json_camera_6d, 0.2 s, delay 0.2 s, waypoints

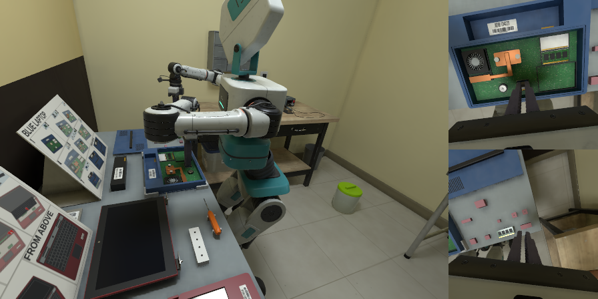R -287 -208 1253, -8 89 44, 8 -43 90, 10. L -162 55 933, -9 89 44, -35 -44 83, 10. Base. Camera 512, 9 -89 -45
{"right": {"position": [-0.287, -0.208, 1.253], "rotation": [-0.993, -0.110, 0.039, 0.083, -0.435, 0.897], "gripper": 0.010}, "left": {"position": [-0.162, 0.055, 0.933], "rotation": [-0.933, 0.083, -0.349, -0.348, -0.441, 0.827], "gripper": 0.010}, "base": [0.000, 0.000, 0.000]}

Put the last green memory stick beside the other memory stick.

{"right": {"position": [-0.271, -0.147, 1.228], "rotation": [-0.971, 0.030, -0.236, -0.224, -0.457, 0.861], "gripper": 0.083}, "left": {"position": [-0.160, 0.047, 0.906], "rotation": [-0.934, 0.094, -0.344, -0.348, -0.448, 0.823], "gripper": 0.010}, "base": [-0.001, 0.000, 0.000]}
